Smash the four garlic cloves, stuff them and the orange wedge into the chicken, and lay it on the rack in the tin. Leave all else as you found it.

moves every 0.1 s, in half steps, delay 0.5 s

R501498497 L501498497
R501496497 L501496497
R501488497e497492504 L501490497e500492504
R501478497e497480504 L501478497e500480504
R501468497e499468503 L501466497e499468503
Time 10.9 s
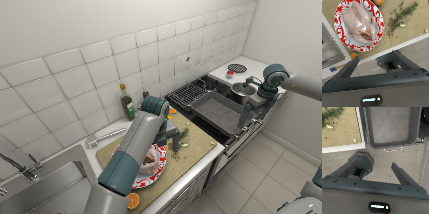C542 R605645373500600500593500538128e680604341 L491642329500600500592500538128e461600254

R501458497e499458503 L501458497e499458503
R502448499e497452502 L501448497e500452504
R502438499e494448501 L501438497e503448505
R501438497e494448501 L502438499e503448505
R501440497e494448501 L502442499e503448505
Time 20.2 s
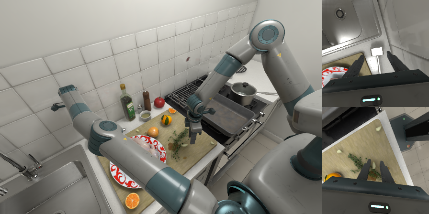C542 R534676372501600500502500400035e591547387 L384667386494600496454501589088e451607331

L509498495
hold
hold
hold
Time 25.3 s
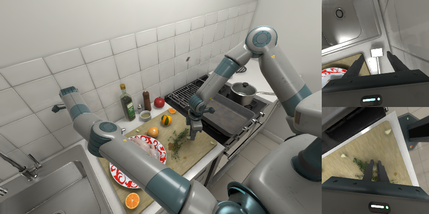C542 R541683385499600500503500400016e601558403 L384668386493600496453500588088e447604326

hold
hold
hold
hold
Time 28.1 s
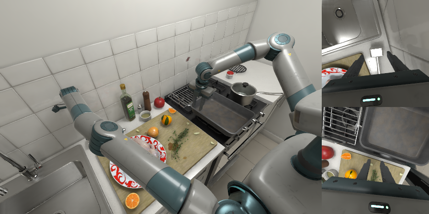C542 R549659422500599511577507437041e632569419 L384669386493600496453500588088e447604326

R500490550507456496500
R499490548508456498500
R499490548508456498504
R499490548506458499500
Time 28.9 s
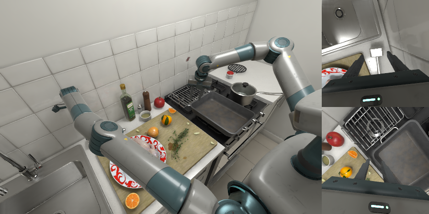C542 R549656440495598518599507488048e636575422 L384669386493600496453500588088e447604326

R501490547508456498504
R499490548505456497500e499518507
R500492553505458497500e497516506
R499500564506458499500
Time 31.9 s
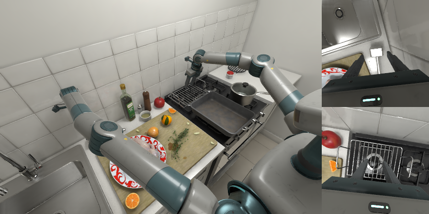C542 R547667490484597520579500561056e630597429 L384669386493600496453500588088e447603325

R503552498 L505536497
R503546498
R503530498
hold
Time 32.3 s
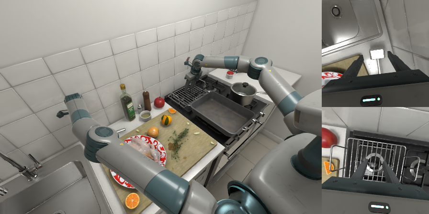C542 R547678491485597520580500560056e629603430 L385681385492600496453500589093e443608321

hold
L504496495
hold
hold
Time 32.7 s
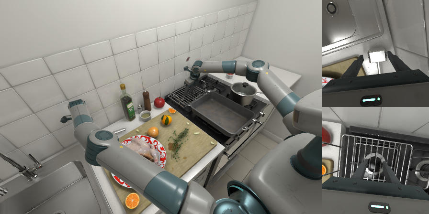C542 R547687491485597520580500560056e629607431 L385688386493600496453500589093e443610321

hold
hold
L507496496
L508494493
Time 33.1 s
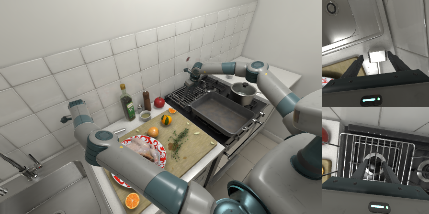C542 R547688491485597520580500560056e629607431 L385687385493600496454500589093e443610321

L508494493
hold
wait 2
R502500499500500500460 L505498497500500500460
R502498499500500500460 L505498497500500500460
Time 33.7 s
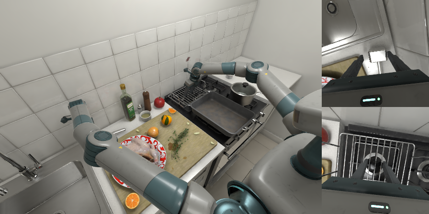C542 R547688491485597520580500560056e629607431 L386687385493600496454500589093e442609319

R501498497500500500460 L505498497500500500460
R502498499500500500490 L503498498500500500490
R503498498500500500490 L503498498500500500490
R503498498500500500490 L503498498500500500490
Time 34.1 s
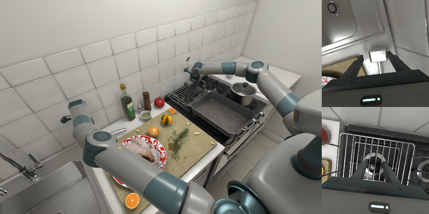C542 R547688491485597520580500560048e629607431 L386687385493600496453500589076e442609319

hold
hold
hold
hold
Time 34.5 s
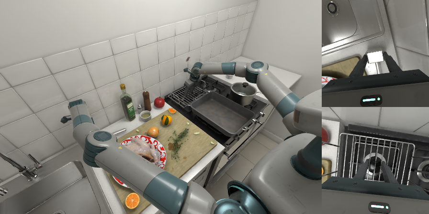C542 R547688491485597520580500560048e628607431 L386687385493600496453500589063e443610320

hold
R501472497 L503472496
R501444497 L504444495
R501408497 L508414493
R507388492501502502500 L515396485502500499500
R520388478503506501500 L525388470503500498500
R536402457502514499500 L536388457503500496500
R554436433500524500500e559446490 L547392444503500494500
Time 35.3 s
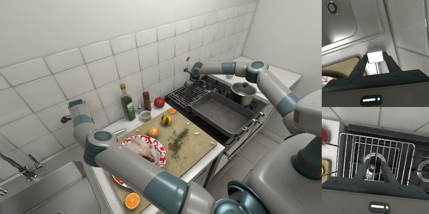C542 R547687491485597520580500560048e629606431 L386685385493600496453500589062e443608319

R565468420498532501500e569454489 L554396440503500494500
R565490423498538501500 L561398441503500494500
R557498434497542499500 L568402449502498492500e500444434
R549498443497544499500 L578408468502496492500
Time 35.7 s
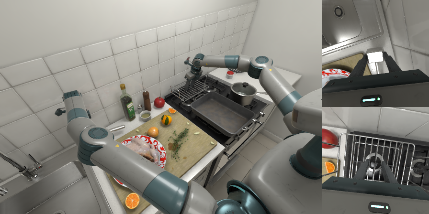C542 R549669489485597521581500558048e633595429 L388668382493600497454500589062e441596311

R544500448497544499500 L588416490502496492500
R544498448500544500500 L599432518502494495500
R546498447500544500500 L606444542501492497500
R546496447500542500500 L606458560499490498500
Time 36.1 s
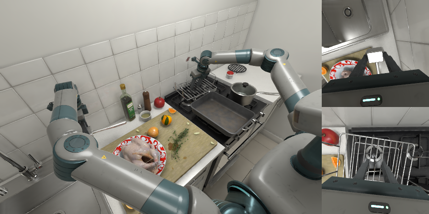C542 R559663476489596524592500540048e646587427 L397650372496600499454499589062e438584294

R546496447500542500500 L604468568499490498500e535470563
R544498448500542500500 L603474573501490497500e538472568
R543496446500544500500 L600474573502492499500e542474571
R545496445497544499500 L599472571502492499500e543478572
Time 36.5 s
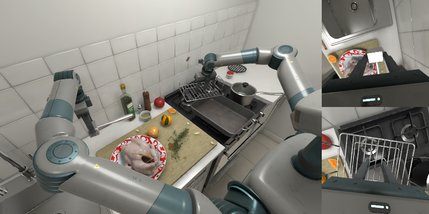C542 R567663466497597526599500513048e651584425 L412636372499600500451499587062e441576291

R544496443497544499500 L595474568502492499500e544482571
R545496445497544499500 L587476562502492499500e544484567
R542496444500544500500e509484491 L576480554502492499500
R542494444500544500500e511484491 L563482543
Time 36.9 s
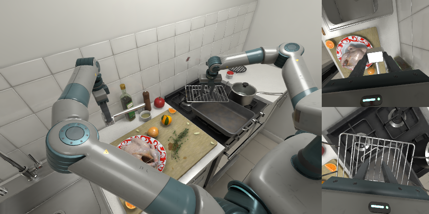C542 R574663457504596526599500485048e655581423 L431631384500600500445500584062e447570301

R541494443500542500500e511486491 L548484533502496499500
R544496443499542498500e512490493 L530490517
R542500444499542498500e510492494
R537516447500542500500e506502499
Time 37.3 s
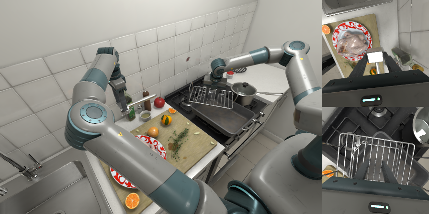C542 R582664448511597523591500458048e658578422 L447627396500600500441500581062e455567312

R534536454500536500500e505512504
R524562469500524500500e496528514
R512576484e486538519
R503576494
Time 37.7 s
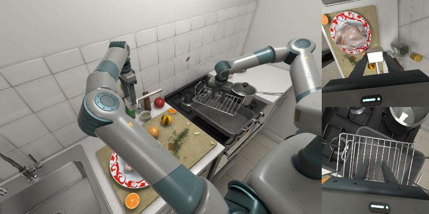C542 R590664438517597519576500435048e661576420 L455625402500600500439500579062e458565317

R500566496e485550522
R500554496e492558523
R502546495
R503528496
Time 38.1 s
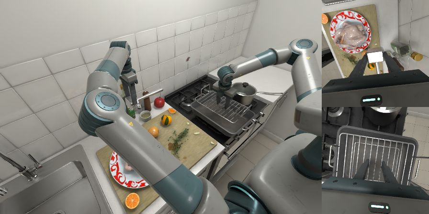C542 R595672431520597516561500421048e661579421 L455625402500600500439500579062e458565317

R501512497
hold
hold
hold
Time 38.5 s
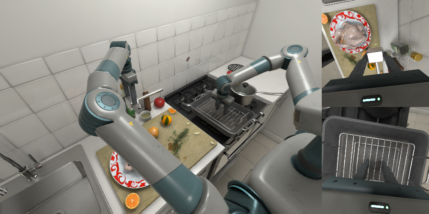C542 R595684431521597516560500420048e660588425 L455625402500600500439500579062e458565317

hold
hold
L501496497
L499496498
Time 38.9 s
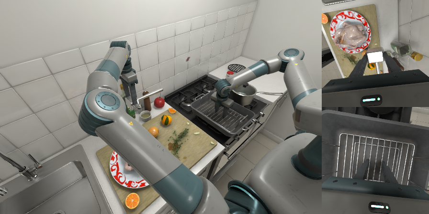C542 R595687431520597516561500420048e660590426 L455625402500600500439500579062e458565317

L496496497
hold
hold
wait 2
R502500499500500500510
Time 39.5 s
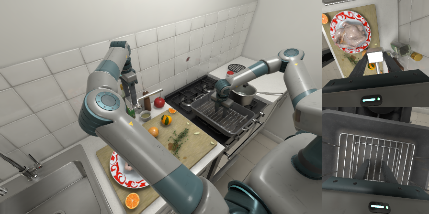C542 R595687431520597516561500420048e660590426 L455625402500600500439500579062e458565317

R502500499500500500509
hold
R501498497
hold
hold
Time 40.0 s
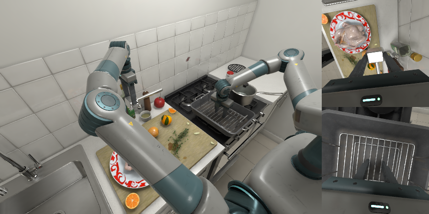C542 R595687431520597516561500420057e660590426 L454625402500600500439500579062e458565317

R501484497
R501458497
R501430497
R501406497 L503496496
R504394500497494499500e521450477
R512390505496484500500
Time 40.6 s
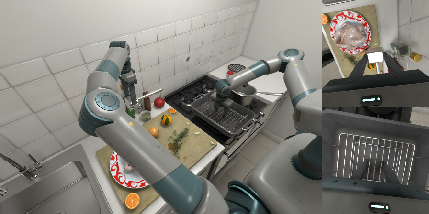C542 R595687431520597516561500420057e660590426 L454625402500600500439500579062e458565317

R520404507494472501500
R526430510490464503500
R530454513490460503500
R531466515490458503500
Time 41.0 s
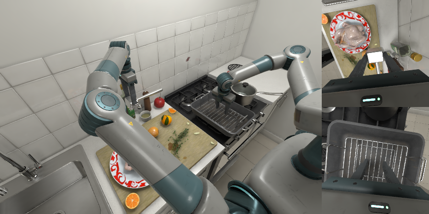C542 R595672431520597516561500421057e663583422 L455625402500600500439500579062e458565317

R531468515490458503500
R530470513490458503500e545512486
R530470513490458503500e542510486
R529470511490458503500
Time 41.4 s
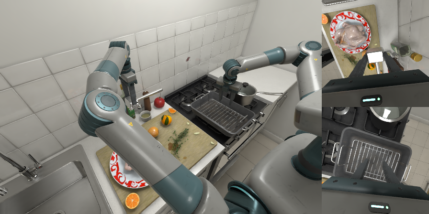C542 R599658433515598514576498435057e673580418 L455625402500600500439500579062e458565317

R529468511489458504500
R530468513489458504500
R530470513490458503500
R529470511490458503500
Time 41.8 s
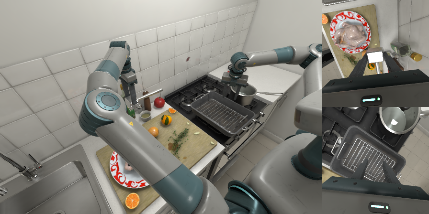C542 R605653436509599511591496458057e683582415 L455625402500600500439500579062e458565317

R526472510490462503500
R523474508493466504500
R522478506495472503500
R516482505495476503500
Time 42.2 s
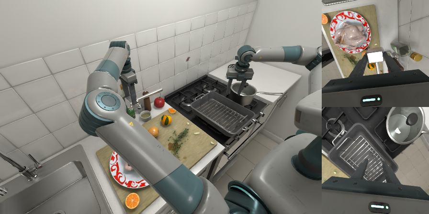C542 R610648439504600506599497484057e690585413 L455625402500600500439500579062e458565317

R513486502496484500500e501494497
Re496494500
hold
hold
